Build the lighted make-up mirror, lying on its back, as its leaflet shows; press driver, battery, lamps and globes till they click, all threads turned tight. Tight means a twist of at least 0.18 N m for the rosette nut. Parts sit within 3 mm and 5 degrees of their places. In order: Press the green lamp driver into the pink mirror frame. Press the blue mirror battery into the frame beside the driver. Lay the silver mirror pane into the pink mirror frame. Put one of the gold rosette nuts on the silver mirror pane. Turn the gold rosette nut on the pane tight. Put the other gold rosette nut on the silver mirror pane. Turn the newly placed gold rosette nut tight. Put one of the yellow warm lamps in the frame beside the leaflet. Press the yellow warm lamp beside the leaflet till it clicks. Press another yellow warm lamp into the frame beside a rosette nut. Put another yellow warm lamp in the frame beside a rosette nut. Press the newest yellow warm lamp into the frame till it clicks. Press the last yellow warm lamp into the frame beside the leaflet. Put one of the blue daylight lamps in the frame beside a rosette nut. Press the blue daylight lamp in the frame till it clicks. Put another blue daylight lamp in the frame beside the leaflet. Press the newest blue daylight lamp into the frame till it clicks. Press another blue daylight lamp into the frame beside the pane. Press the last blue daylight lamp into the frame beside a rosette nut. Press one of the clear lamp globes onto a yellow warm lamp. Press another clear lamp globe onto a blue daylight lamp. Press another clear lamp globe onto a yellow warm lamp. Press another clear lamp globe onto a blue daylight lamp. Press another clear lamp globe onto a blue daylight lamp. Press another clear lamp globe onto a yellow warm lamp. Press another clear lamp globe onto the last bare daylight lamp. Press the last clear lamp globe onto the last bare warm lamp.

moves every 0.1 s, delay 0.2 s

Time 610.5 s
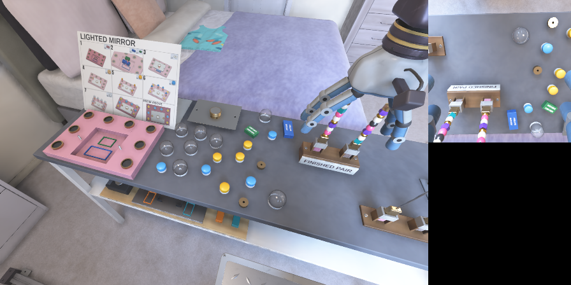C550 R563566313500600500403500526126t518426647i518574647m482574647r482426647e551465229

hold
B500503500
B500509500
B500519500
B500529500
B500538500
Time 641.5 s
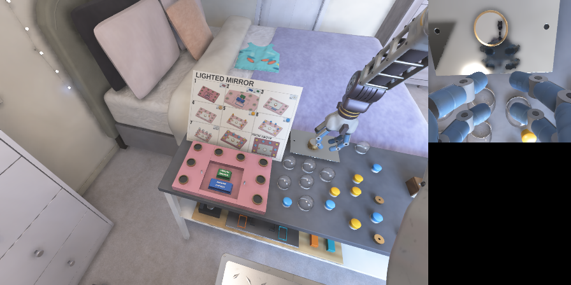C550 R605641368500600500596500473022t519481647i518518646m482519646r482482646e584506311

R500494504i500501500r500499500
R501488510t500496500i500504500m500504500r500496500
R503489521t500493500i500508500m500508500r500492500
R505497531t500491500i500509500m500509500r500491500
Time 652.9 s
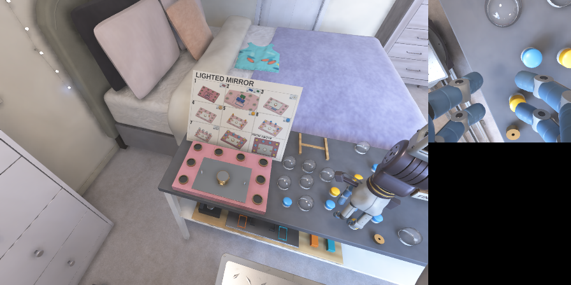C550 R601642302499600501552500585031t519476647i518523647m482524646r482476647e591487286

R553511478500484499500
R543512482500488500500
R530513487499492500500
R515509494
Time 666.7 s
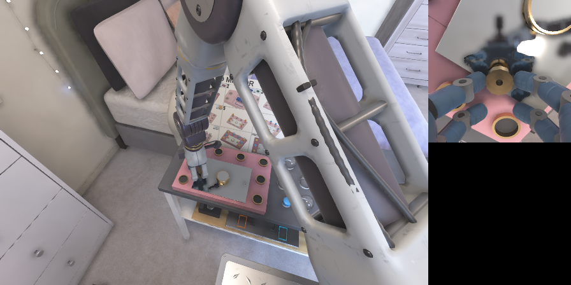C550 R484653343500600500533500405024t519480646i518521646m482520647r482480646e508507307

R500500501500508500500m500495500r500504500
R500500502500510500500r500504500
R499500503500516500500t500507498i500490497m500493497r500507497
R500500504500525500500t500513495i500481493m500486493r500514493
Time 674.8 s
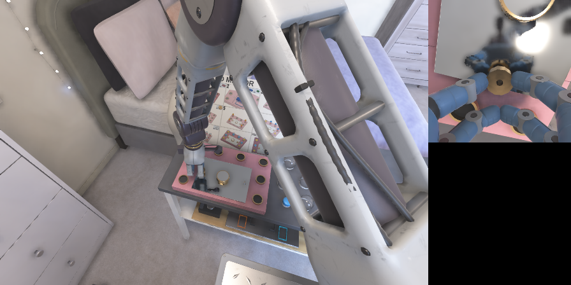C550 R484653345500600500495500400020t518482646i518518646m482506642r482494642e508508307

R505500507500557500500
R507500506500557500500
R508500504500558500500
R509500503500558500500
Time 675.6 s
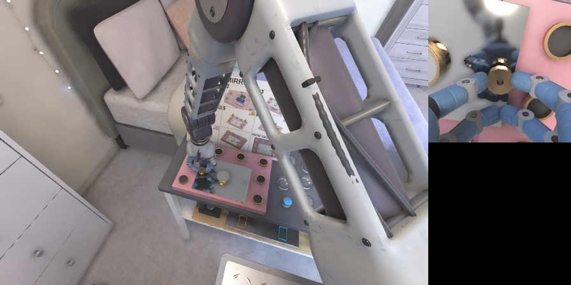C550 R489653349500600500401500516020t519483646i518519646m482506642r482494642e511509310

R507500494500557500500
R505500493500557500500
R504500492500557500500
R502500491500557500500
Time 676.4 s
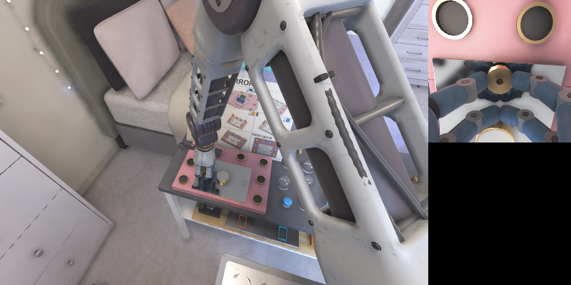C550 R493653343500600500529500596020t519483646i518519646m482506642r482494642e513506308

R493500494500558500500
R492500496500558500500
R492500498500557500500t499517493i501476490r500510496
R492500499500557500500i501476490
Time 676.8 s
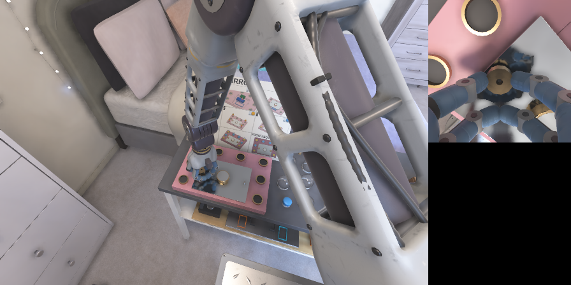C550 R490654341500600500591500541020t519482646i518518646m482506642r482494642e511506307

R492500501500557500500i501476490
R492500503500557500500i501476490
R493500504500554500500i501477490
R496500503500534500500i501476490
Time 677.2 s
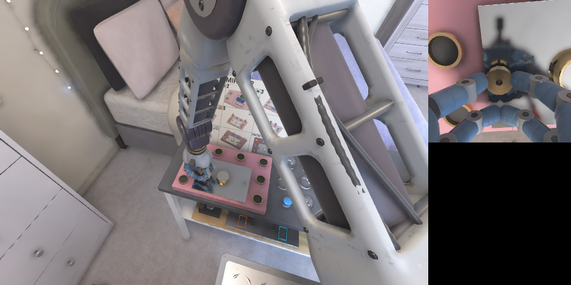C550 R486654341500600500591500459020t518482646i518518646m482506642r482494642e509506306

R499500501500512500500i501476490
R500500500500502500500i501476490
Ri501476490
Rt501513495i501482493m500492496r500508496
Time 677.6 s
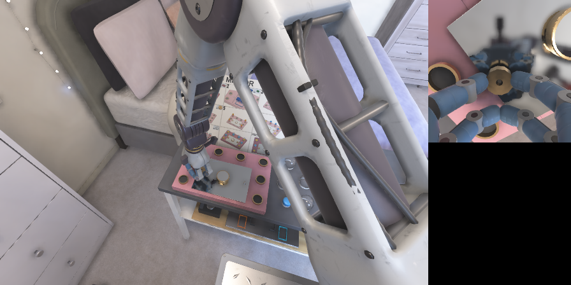C550 R485654342500600500567500426020t518482646i518518646m482506642r482494642e508507306

R500500499500497500500t500504499i500494498m500497499r500503499
R501500499500492500500t500499500i500501500m500501500r500499500
R502500498500485500500
R502500497500477500500r500499500
R505500496500462500500t500500499i500501500m500501500r500499500
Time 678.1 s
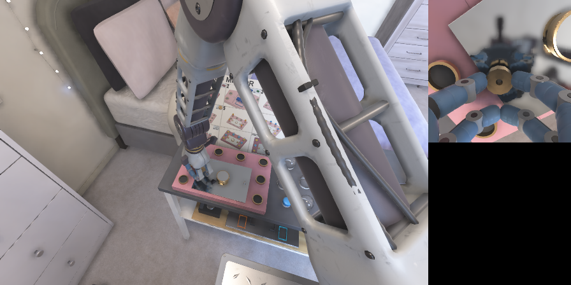C550 R485653342500600500571500430023t518481647i518519646m482507643r482494643e508507306

R507500497500449500500t500498500i500502500m500503500r500497500
R509500498500443500500t500496500i500504500m500504500r500496500
R509500500500441500500r500497500
R509500502500441500500t500499500i500501500m500508502r500492502
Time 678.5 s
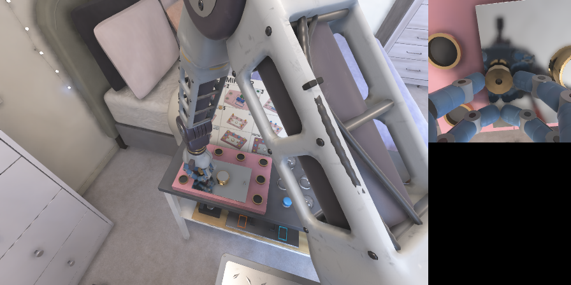C550 R487654340500600500597500476027t518479647i518521647m482508642r482492643e509506306

R509500504500441500500i500499500m500509503r500490503
R508500505500442500500m500509503r500491503
R506500507500442500500m500506502r500494502
R504500508500441500500m500504501r500496501
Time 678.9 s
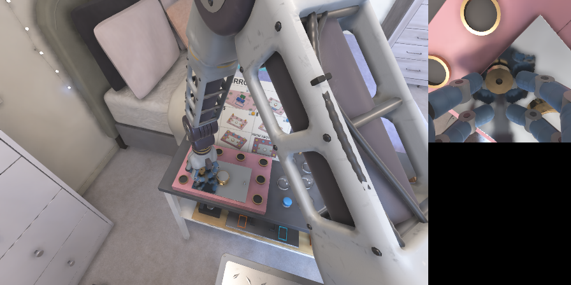C550 R491654341500600500581500559032t518476647i518524647m482516644r482484644e511506307

R503500509500441500500
R501500509500441500500m500502501
R499500509500441500500
R496500508500441500500
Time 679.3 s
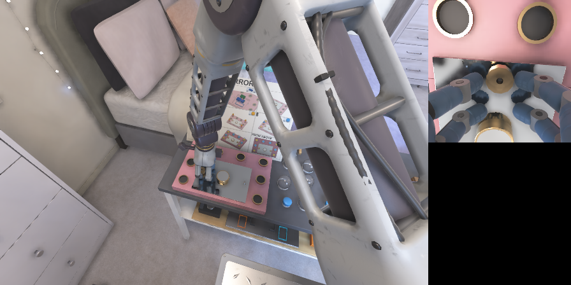C550 R493654344500600500507500600030t518477647i518523647m482522646r482478646e513506309

R495500508500442500500
R493500506500442500500
R492500505501441500500
R491500503501441500500
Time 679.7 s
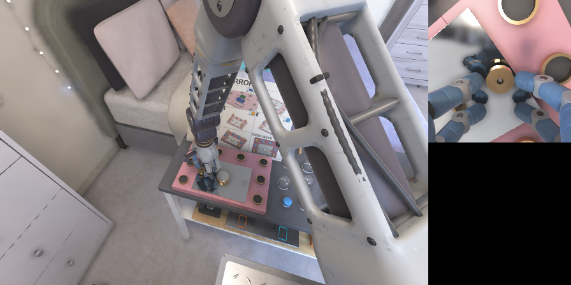C550 R492654348500600500428500569030t518477647i518523647m482523647r482478646e513508310

R491500501500441500500
R491500499500442500500
R492500497500442500500
R492500495500441500500
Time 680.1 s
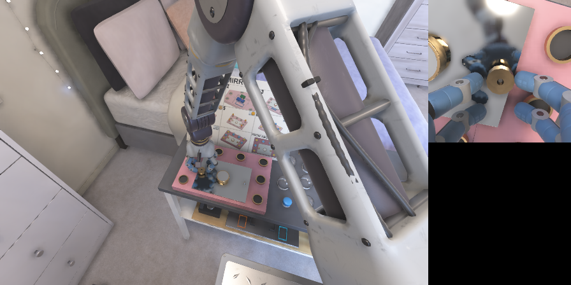C550 R488654349500600500401500489030t518477647i518523647m482523647r482478646e511509310

R493500494500441500500
R495500493500442500500
R497500492500442500500
R498500491500441500500
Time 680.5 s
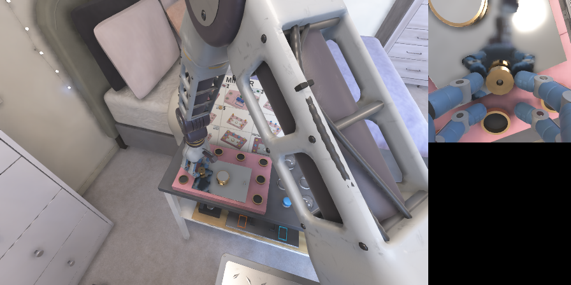C550 R485654347500600500445500416030t518477647i518523647m482523647r482478646e509509309

R500500491500445500500
R501500494500466500500
R500500498500488500500
R500500500500498500500
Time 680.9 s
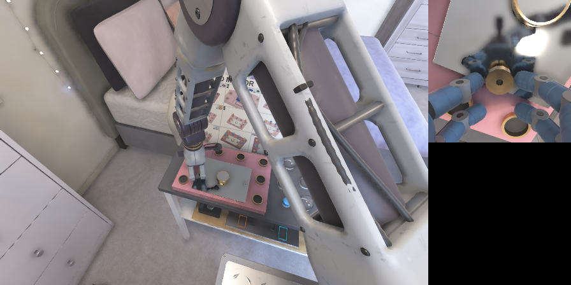C550 R484654344500600500527500404030t518477647i518523647m482523647r482478646e507508307

hold
Rt500502500i500498500m500498500r500501501
R500500500500504500500t500506500i500495500m500495500r500504501
R500500501500507500500m500495500
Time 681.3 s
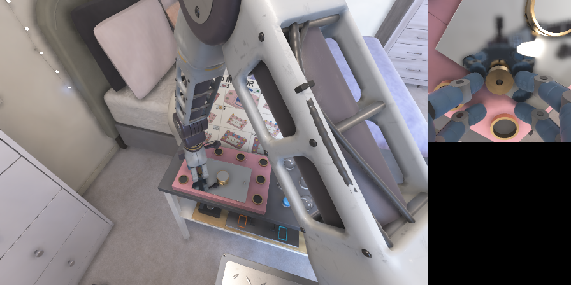C550 R484654343500600500537500407030t518477647i518523647m482523647r482478646e507508307

R500500501500508500500t500501500i500495500m500495500r500506500
R500500501500508500500i500500499m500495500r500506500
R499500501500508500500t500505498i500495498m500496498r500505498
R499500502500509500500t500512496i500487495m500488495r500512495
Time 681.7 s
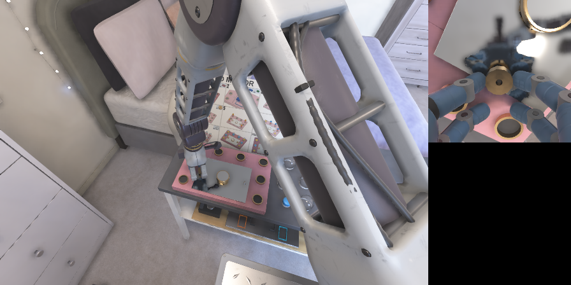C550 R484654344500600500528500404025t518479647i518520647m482518647r482482647e508508307

R500500503500516500500t500517494i500478492m500482492r500518491
R500500504500525500500t500518493i500476490m500482492r500518491
R501500506500539500500t501515494i500479492m500491496r500509496
R502500508500551500500t501510497i500486496m500499500r500501500
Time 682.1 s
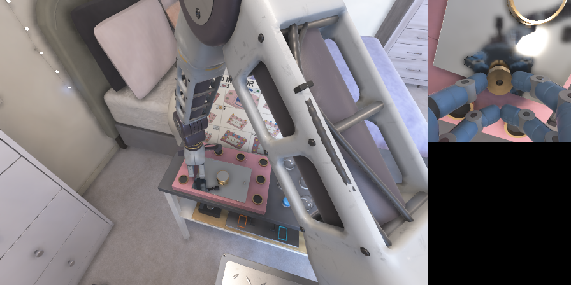C550 R484654345500600500508500400021t518482647i518519646m482506642r482494642e508508307

R504500508500556500500t501509497i500487496m500500501r500500501
R506500507500557500500t500511496i500485495m500497499r500503499
R507500506500557500500t500512495i500482493m500494497r500506497
R508500504500557500500t500514495i500480492m500492496r500508496
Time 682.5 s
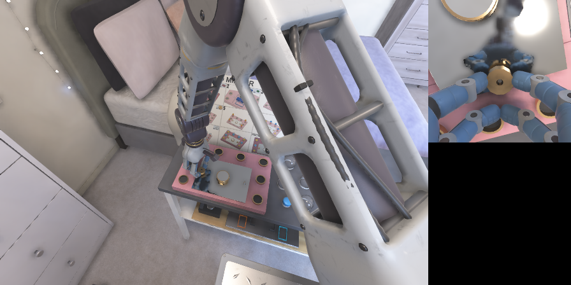C550 R485654348500600500438500421021t518482647i518519647m482507643r482493643e509509309

R509500503500557500500t500515494i500477491m500491495r500510495
R509500501500557500500t500517493i500475489m500489494r500511494
R509500499500557500500
R509500497500557500500i500475490m500489495
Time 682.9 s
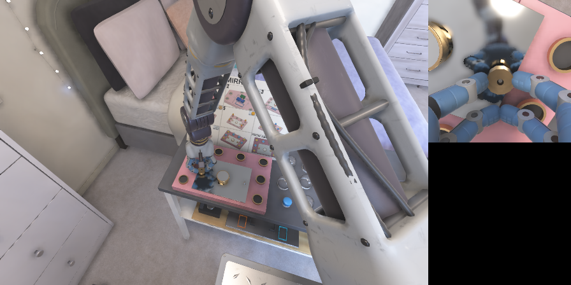C550 R488654349500600500400500495021t518483646i518519646m482506642r482494642e511509310

R508500495500557500500
R507500494500557500500
R505500493500557500500
R504500492499557500500
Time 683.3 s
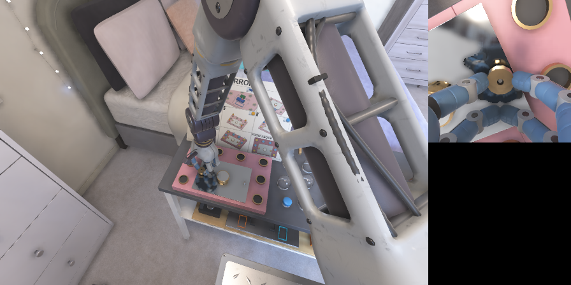C550 R492654348500600500430500572020t518483646i518519646m482506642r482495642e513508310

R502500491499557500500
R500500491500557500500
R498500491500557499500
R496500492500558500500
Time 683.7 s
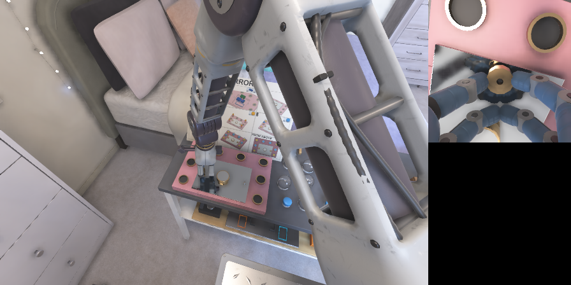C550 R493654344500600500508500600020t518483647i518519646m482506642r482495642e513507309

R495500493500558500500
R494500494500557500500
R492500496500557500500
R491500497500557500500
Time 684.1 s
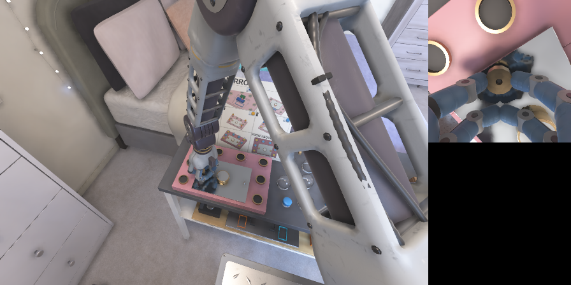C550 R491654341500600500580500560020t518482647i518518646m482506642r482495642e511506307

R491500499500557500500
R491500501500558500500t501516494i500479491m500491496r500509496
R492500503500558500500t501514494i500481492m500494497r500506497
R493500504500553500500t500509497i500488496m500500501r500500501
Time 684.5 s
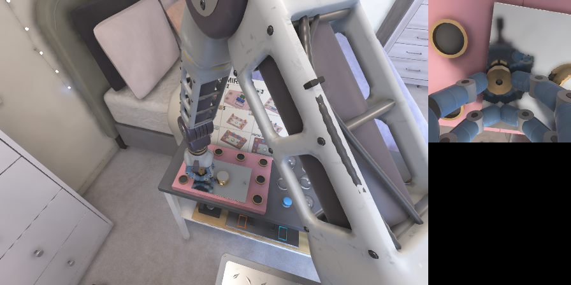C550 R487654340500600500598500479020t518482647i518518646m482506642r482495642e509506306

R496500503500533500500i500489497m500501501r500499501
R499500502500513500500t500509497
Ri500489496
R500500500i500487496m500498499r500502499
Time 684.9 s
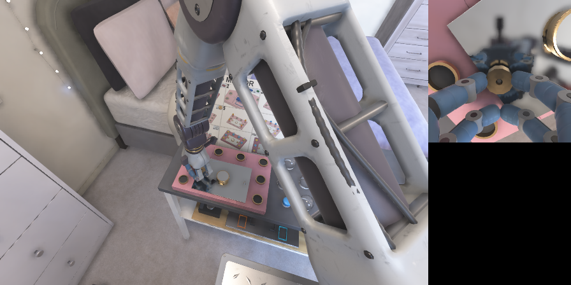C550 R485654342500600500568500426021t518482647i518519647m482507644r482493644e507507306

R500500500500499500500t500507497i500491497m500500499r500501499
R500500499500496500500t500502499i500497499m500500499r500501500
R501500499500492501500t500499500i500501500m500501500r500499500
R502500498500485501500
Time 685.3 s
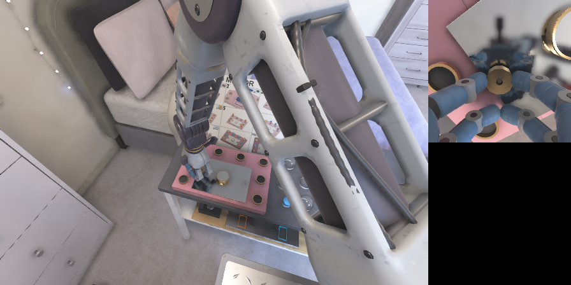C550 R485654342500600500568500427022t518481647i518519647m482508643r482493643e507507306

R503500498500477500500t500499500i500501500m500501501r500498500
R505500497500462500500m500502501
R507500497500449500500t500498500i500503500m500504501r500496501
R509500497500443500500t500495499i500504499m500509501r500491501
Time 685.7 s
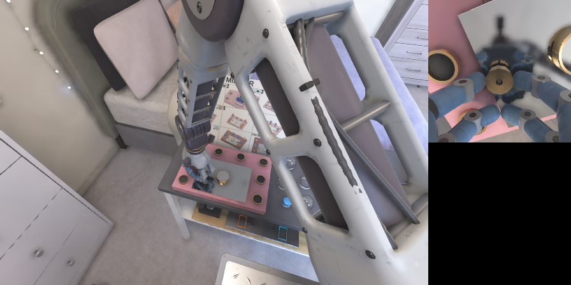C550 R486654341500600500586500449027t518479647i518521647m482509644r482492643e508507306

R509500499500441500500t500497499i500503499m500511501r500489502
R509500502500441500500t500499500i500500499m500509502r500490502
R509500504500441500500t500501500i500499500m500506502r500493502
R508500505500442500500t500501500m500504501
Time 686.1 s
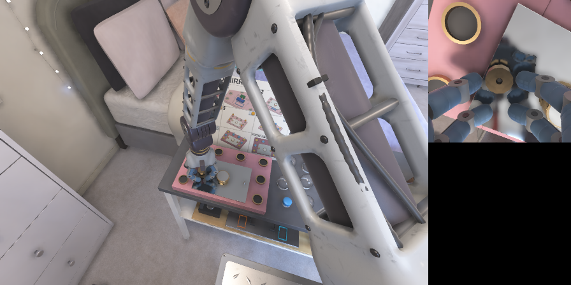C550 R489654340500600500598500520033t518475646i518524646m482516645r482485645e510506307

R506500507500442500500
R504500508500441500500
R503500509500441500500r500499500
R500500509500441500500
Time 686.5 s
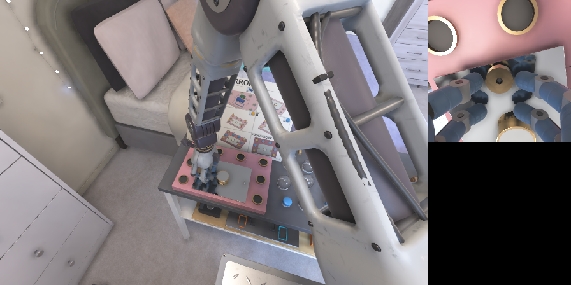C550 R493654343500600500538500592031t518476646i518523646m482523646r482478646e512506308

R498500509500441500500
R497500508500441500500
R495500508500442500500
R493500506500442500500
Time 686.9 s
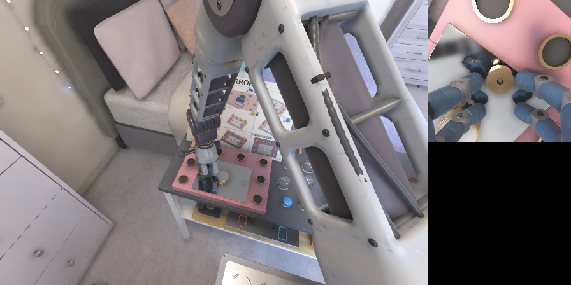C550 R492654347500600500453500588031t518476646i518523646m482523646r482477646e513507309

R492500505500441500500
R491500503500441500500
R491500501500441500500
R491500499500441500500
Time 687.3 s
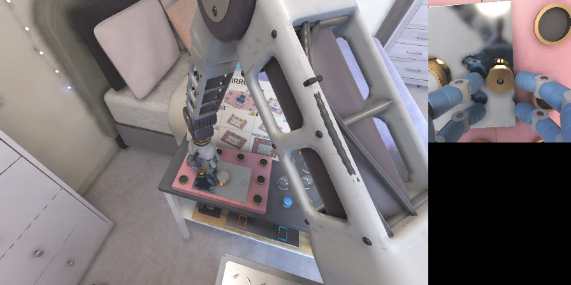C550 R489654349500600500402500521031t518476646i518523646m482523646r482477646e512509310

R492500497500442500500
R492500495500442500500
R493500494500441500500
R495500493500441500500
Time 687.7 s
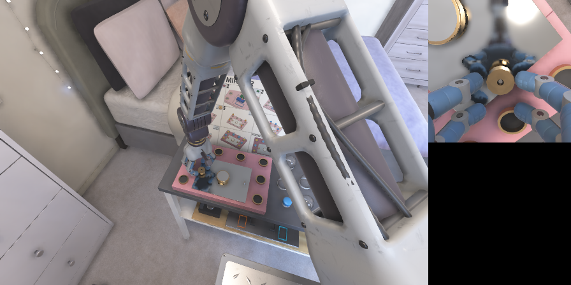C550 R486654348500600500421500439031t518476646i518523646m482523646r482477646e509509309

R497500491500441500500
R499500490500441500500
R500500491500446500500
R501500496500466500500
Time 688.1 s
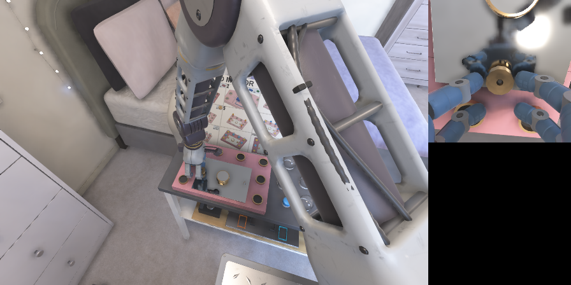C550 R484654345500600500497500400031t518476646i518523646m482523646r482477646e508509308

R501500499500487500500
hold
hold
R500500500500504500500t500501500i500499500m500499500r500501500
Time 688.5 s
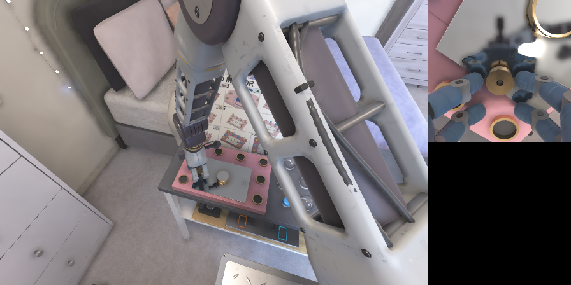C550 R484654343500600500538500408031t518476646i518523646m482523646r482477646e507508307

R499500501500507500500t500505500i500495500m500495500r500505500
R499500501500508500500t500508500i500492500m500492500
R500500501500509500500t500505500i500496500m500496500r500505500
R500500501500509500500t500499500i500501500m500496500r500505500
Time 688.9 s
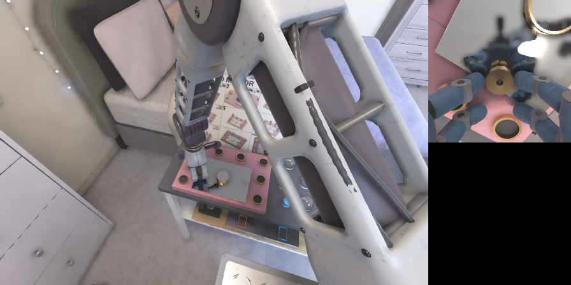C550 R484654344500600500532500405026t518479646i518521646m482520646r482479647e507508307

R500500501500509500500m500496500r500505500
R500500503500516500500t500508498i500490497m500493498r500507498
R500500504500525500500t500515495i500481494m500485494r500514494
R500501506500538500500t500519493i500474490m500480490r500519490
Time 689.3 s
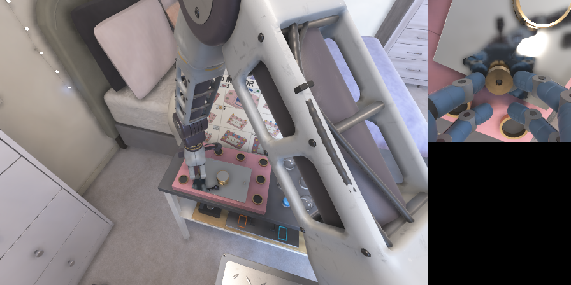C550 R484654344500600500518500402027t518479647i518521647m482515646r482485647e507508307

R501500508500549500500m500485492
R503500508500555501500t501518493i500475489m500488494r500512494
R505500507500556501500r500511495
R507500506500556500500
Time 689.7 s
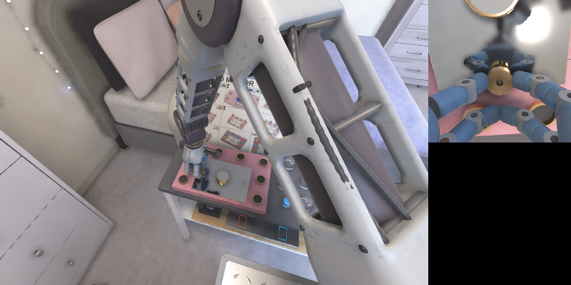C550 R484654347500600500458500409021t518482647i518519646m482505642r482494642e508509308

R508500505500556500500
R508500503500556500500
R509500501500556500500
R509500500500556500500
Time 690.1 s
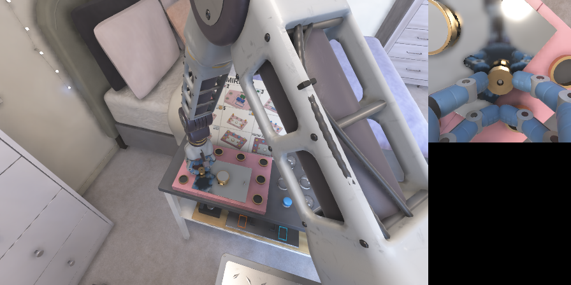C550 R487654349500600500404500470021t519483646i518520646m482505642r482494642e510509309

R509500498500556500500
R508500496500556500500
R507500494500556500500
R506500493500556500500
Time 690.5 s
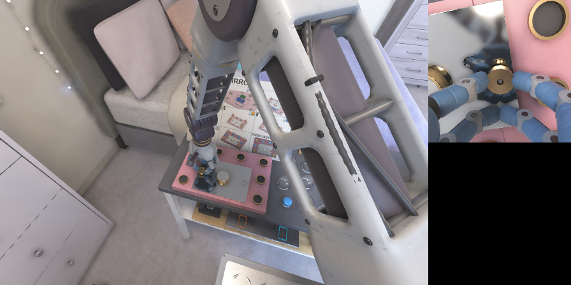C550 R491654349500600500414500551021t519483646i518520646m482505642r482494642e512508310

R504500492500556500500
R502500492500556500500
R500500491500556500500
R499500491500556500500
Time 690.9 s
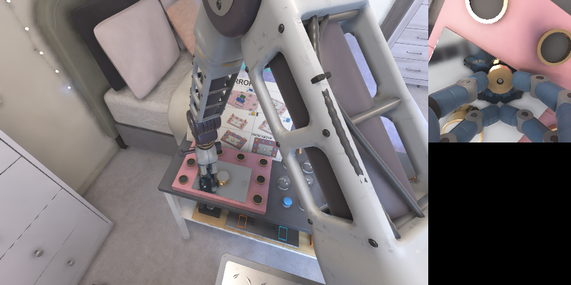C550 R493654346500600500470500595020t519483647i518519646m482505642r482494642e513507309

R497500492500552500500
R498500496500533500500
R499500498500513500500
hold
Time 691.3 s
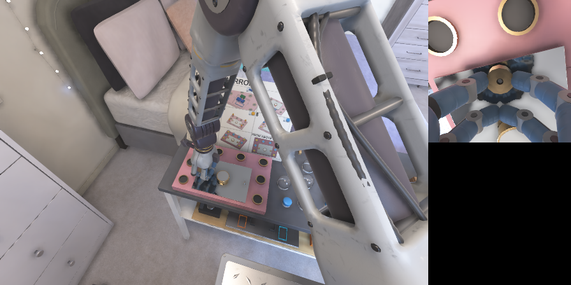C550 R492654342500600500554500584020t518483647i518519646m482505642r482494642e512506308

hold
R499500498500515500500t500520491i501471487m500485492r500516492
R497500497500530500500t500528485i501461478m500475484r500526484
R496500497500536500500t500529485i501460477m500474483r500527483
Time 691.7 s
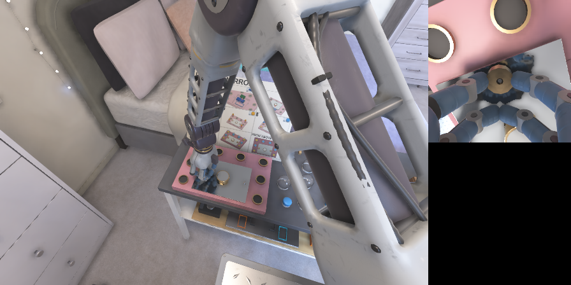C550 R492654342500600500558500582020t518483647i518519646m482505642r482494642e512506308

R496500497500534500500t501530484i501459476m500473482
R497500498500522500500i501459476
hold
hold
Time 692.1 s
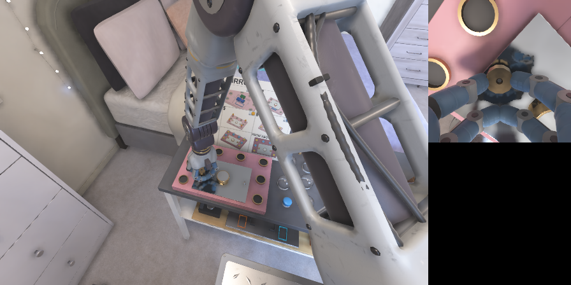C550 R490654341500600500588500547019t517483647i518518646m482505642r482495642e510506307

hold
R498500500500513500500
R497500500500523500500
R498500500500517500500
